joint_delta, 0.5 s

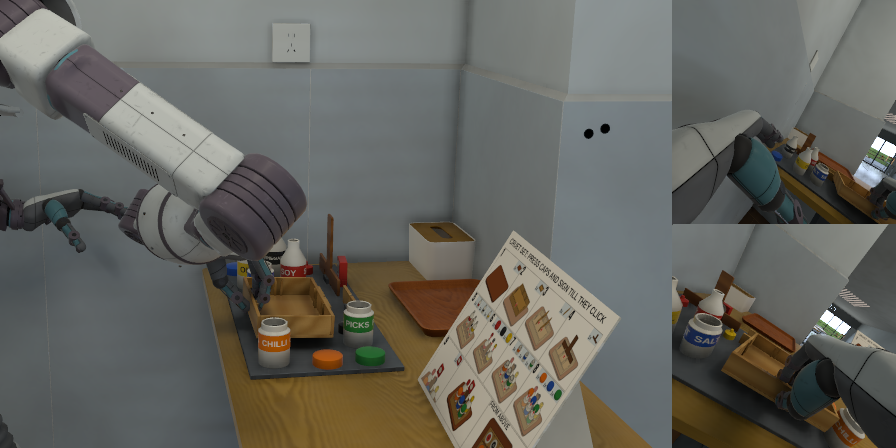R joints 49 63 -86 137 -14 -101 112, 442 -286 70, 28 -18 -94, 79 -51 33, 1, tips 22 49 152, 34 70 155, 9 70 155. L joints -27 29 -4 134 80 -11 0, 373 115 140, 35 -85 -38, -92 -25 -29, 119, tips 21 14 152, 30 -130 154, 6 -130 154. Torso joints 530. Base. Camera -662 -1641 672, 68 69 -25, 72 -70 2

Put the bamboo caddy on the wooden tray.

R568529547531582499450499t503522491i497487495m499487493 L501499500499498499502500i500500500m500500500 B500500500
